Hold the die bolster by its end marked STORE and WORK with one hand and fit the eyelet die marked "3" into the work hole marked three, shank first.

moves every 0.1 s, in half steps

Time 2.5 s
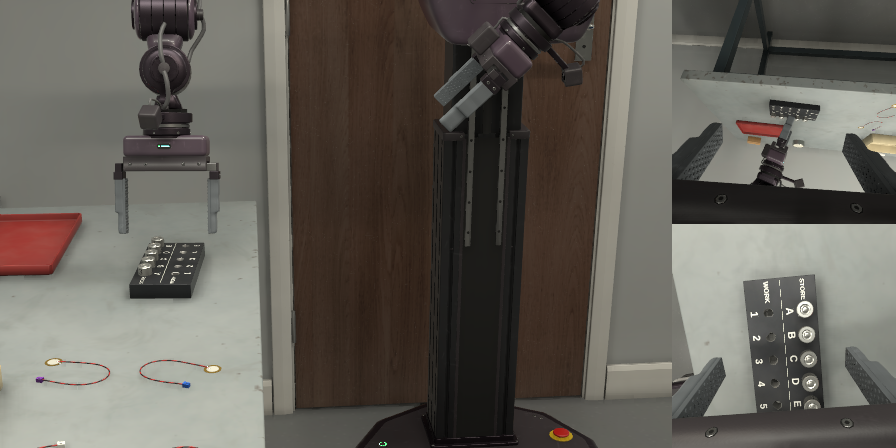C519 R443619585500597474400500499110e442523672 L535578589430571506498506400110e649506622

hold
hold
R503506500
R501516499
R500530500
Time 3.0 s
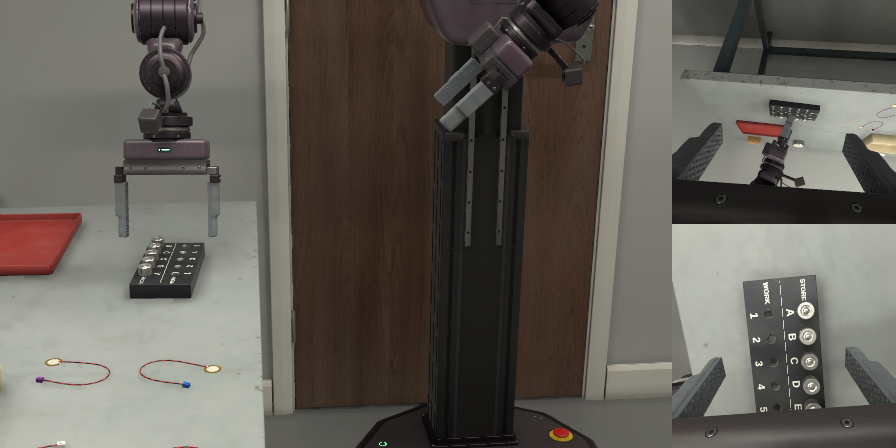C519 R443621584500597474400500499110e442524672 L535578589430571506498506400110e649506622

R501540499
R501542499
R501538501
R501526504
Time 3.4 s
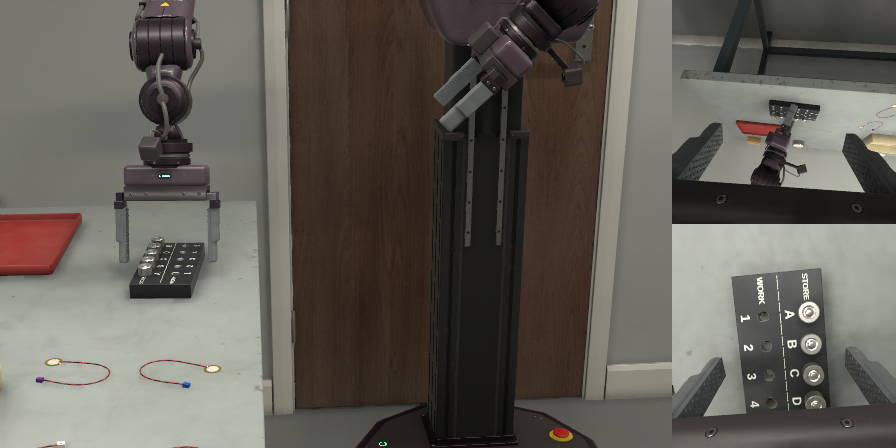C519 R443630584500597474400500499110e442529669 L535578589430571506498506400110e649506622

R501514504
R501504501
hold
hold
hold
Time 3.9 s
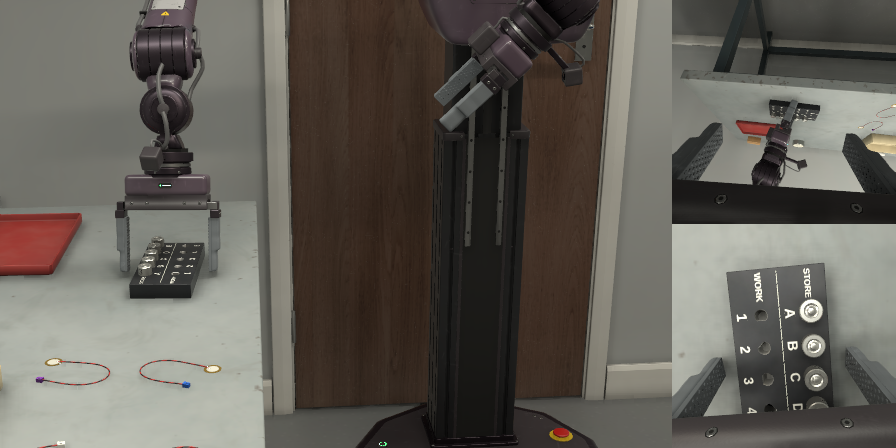C519 R443632584500597474400500499110e443530669 L535578589430571506498506400110e649506622

R503498503500500500460
R503498503500500500460
R503496503500500500460
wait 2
R500498503500500500460
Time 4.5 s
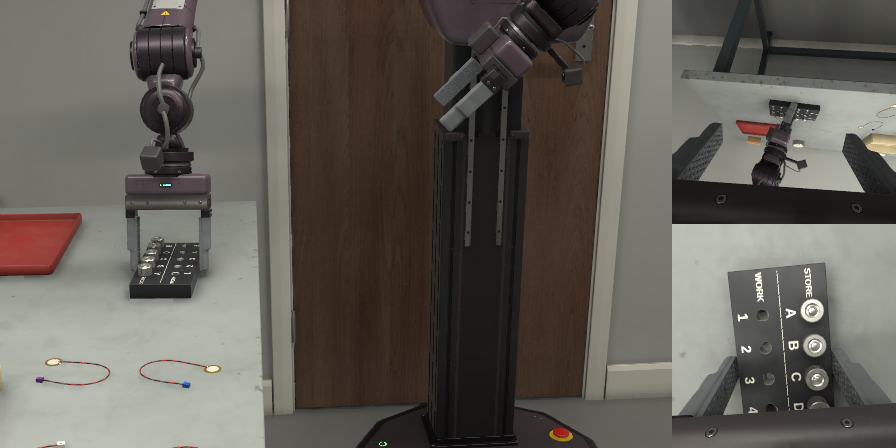C519 R443632584500597474400500499080e443530669 L535578589430571506498506400110e649506622

R500498503500500500460
R501498501500500500490
R501498501500500500490
R501498501500500500490
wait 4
R500492503 L493500507493506507460
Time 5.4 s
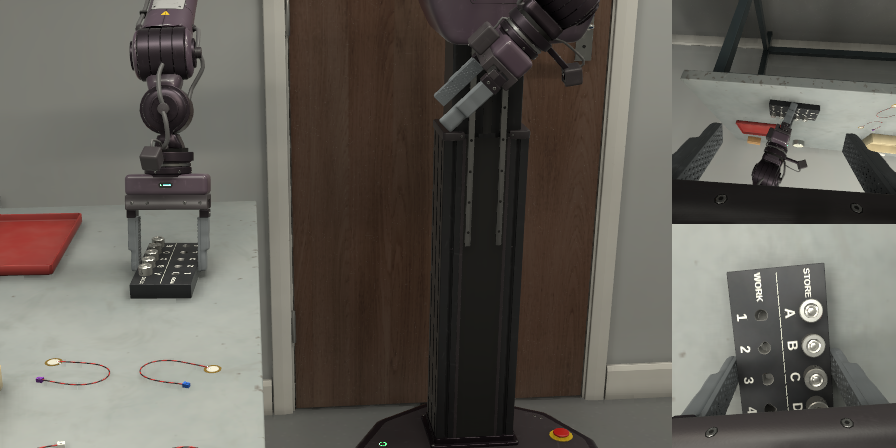C519 R443632584500597474400500499080e443531669 L535578589430571506498506400110e649506622

R501484504500498500500 L480502511483516514460
R508466512500490500500 L465504519471526522460
R516446520497478500500 L454506527459534530460e485528490
R527426538499462501500 L447510531449536534471
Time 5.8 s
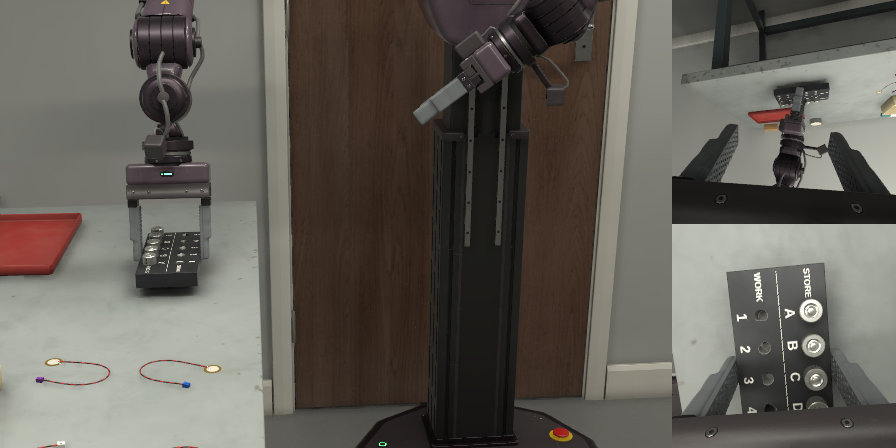C519 R444627586503597474400500490080e442525671 L527580592420560506480483403074e648510621

R536420551500448500500 L444512531446536536500
R541420555500440500500 L442514532444534536500
R540424558500438500500 L442516529442530538500
R540426558499436499500 L443520526441524536500e454558489
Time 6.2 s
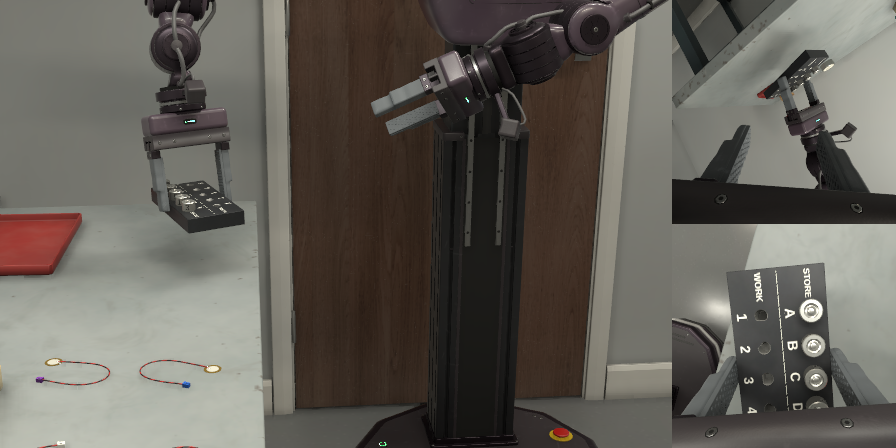C519 R452611597513597478414500449080e443508680 L514583598408539507468439428060e642521618

R543428558499436499500 L445522526439520538500e446560493
R542430557499438501500 L447522528441518536500
R538436552499444501500 L448524527441514536500
R530452541500458500500 L448526527442510535500
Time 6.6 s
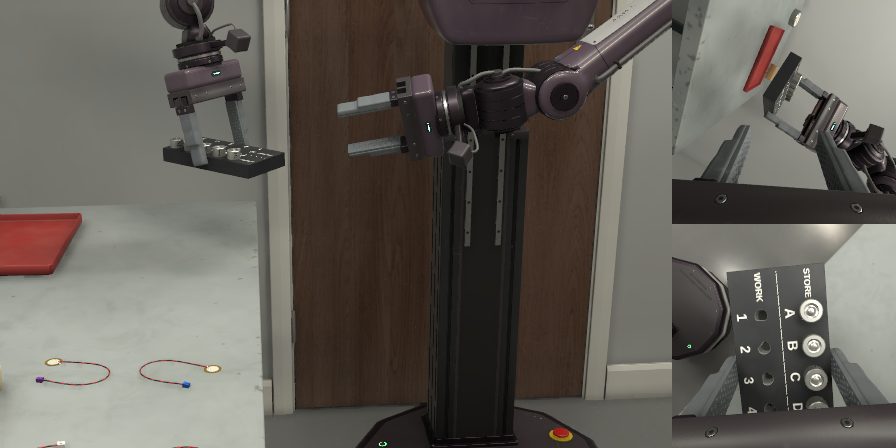C519 R461597609521597486446500416080e447495687 L501589604402516508482407467060e631534617

R519468526500472500500 L450524525447506531500e447586519
R509482513500486500500 L451518521460502524500e454580524
L451512515474502516500e458564525
L453504511487500507500e460544521
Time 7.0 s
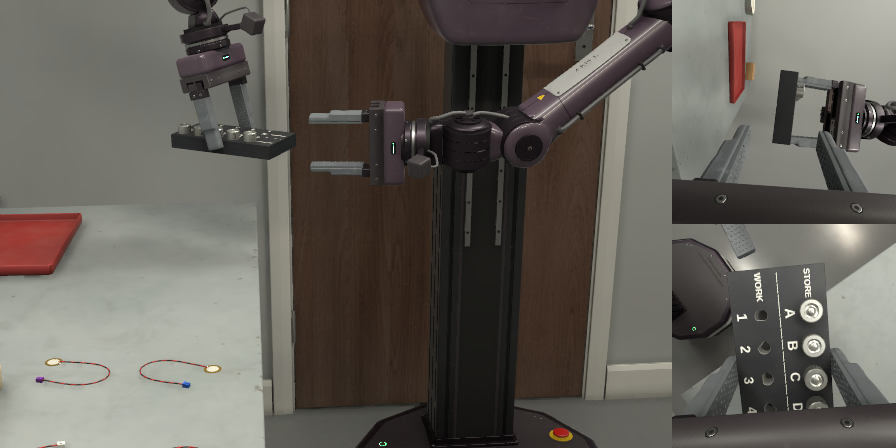C519 R463594612523597489457500409080e449492689 L490593608400501509499400498060e620551622

R503492503499500499500 L453500508e460530518
L457498507500500500500
L460498507
L472496505
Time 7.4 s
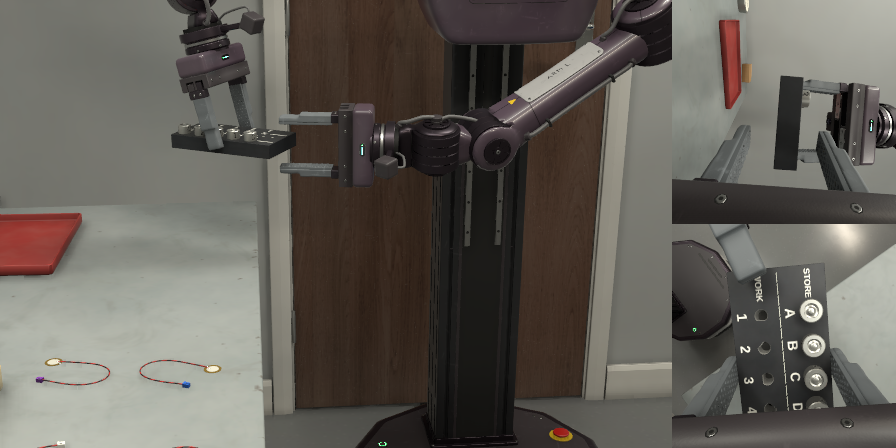C519 R464594612524597489458500409080e449492689 L479594609400500509500400500060e612555625

L484496504
L497498503
hold
hold
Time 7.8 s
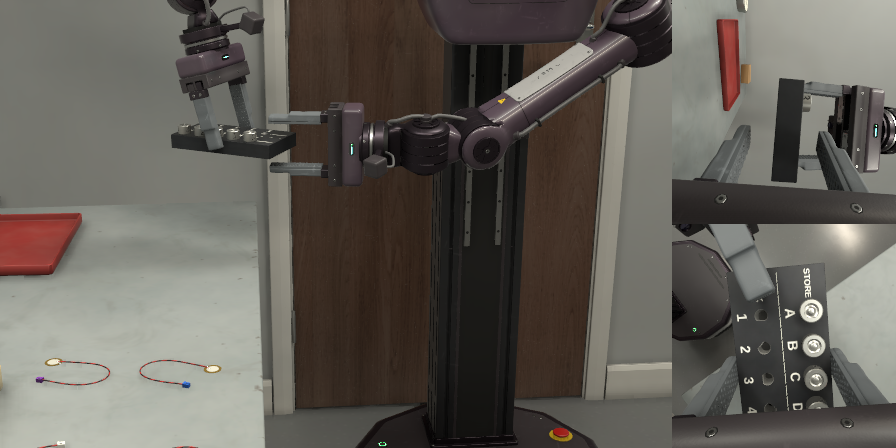C519 R464594612524597489457500409080e449492689 L477594609400500509500400500060e610556626

hold
hold
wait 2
L503496506
hold
